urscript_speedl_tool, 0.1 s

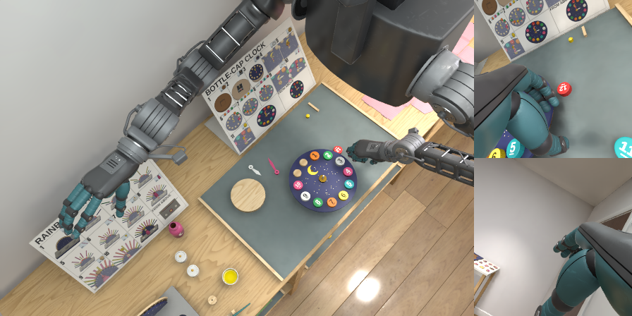R -329 790 233, -40 67 -62, -44 -74 -52, 96, tips 15 -12 123, 21 106 124, 4 106 125, -13 107 122. L 322 1362 600, 0 100 0, 89 0 -45, 46, tips 15 -16 124, 24 -77 125, 6 -77 125, -10 -41 66. Base. Camera 1439, -7 91 41, 100 8 0

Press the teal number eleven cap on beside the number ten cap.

speedl(in_tool([0.000, 0.000, 0.000, 0.00, 0.00, 0.00]), a=5) # right
rq_move(0) # right
set_thumb([0.000, 0.000, 0.000]) # right
set_index([0.000, 0.000, 0.000]) # right
set_middle([0.000, 0.000, 0.000]) # right
set_ring([0.000, 0.000, 0.000]) # right
speedl(in_tool([0.154, 0.144, 0.053, 0.00, 0.00, 0.00]), a=5) # left
rq_move(132) # left
set_thumb([0.000, 0.000, 0.000]) # left
set_index([0.000, 0.000, 0.000]) # left
set_middle([0.000, 0.000, 0.000]) # left
set_ring([0.000, 0.000, 0.000]) # left
set_base([0.000, 0.000, 0.00])
